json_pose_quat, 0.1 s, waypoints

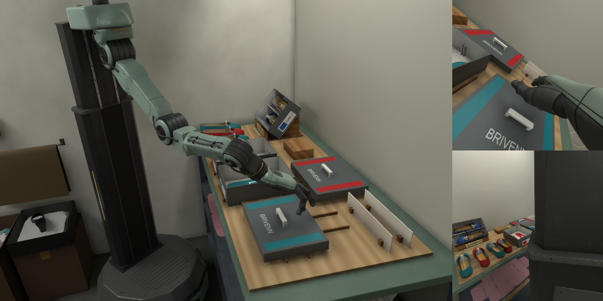R 818 33 105, 3 3 -100, 63 77 4, 48, tips 85 89 116, 34 155 132, 7 158 143, -19 101 145. Base. Camera 1367 -787 767, -62 66 -41, 75 66 -7
{"arm": {"position": [0.818, 0.033, 0.105], "rotation": [0.011, 0.335, 0.942, 0.019], "gripper": 0.048, "thumb": [0.085, 0.089, 0.116], "index": [0.034, 0.155, 0.132], "middle": [0.007, 0.158, 0.143], "ring": [-0.019, 0.101, 0.145]}, "base": [0.000, 0.000, 0.000]}

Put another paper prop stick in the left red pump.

{"arm": {"gripper": 0.032, "thumb": [0.069, 0.124, 0.089], "index": [0.034, 0.166, 0.123], "middle": [0.006, 0.179, 0.128], "ring": [-0.022, 0.171, 0.119]}, "base": [0.000, 0.000, 0.001]}
